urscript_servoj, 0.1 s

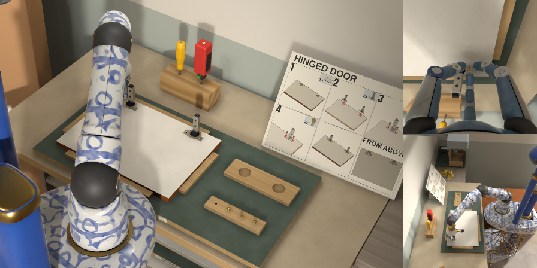R joints -35 51 11 74 -10 56 -21, 486 378 80, 0 0 -100, 36 93 0, 18, tips 0 -17 147, 15 8 147, -15 9 146. Torso joints 576. Base. Camera -597 -817 1411, 57 46 -68, 65 -76 4
servoj([-0.6172, 0.8843, 0.1845, 1.2938, -0.1715, 0.9813, -0.3704])
rq_move(222)
set_thumb([0.000, -0.017, 0.147])
set_index([0.015, 0.008, 0.147])
set_middle([-0.015, 0.009, 0.146])
set_torso([0.576])
set_base([0.000, 0.000, 0.0000])

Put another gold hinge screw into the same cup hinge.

servoj([-0.6364, 0.7782, 0.1911, 1.4759, -0.1659, 0.8981, -0.3250])
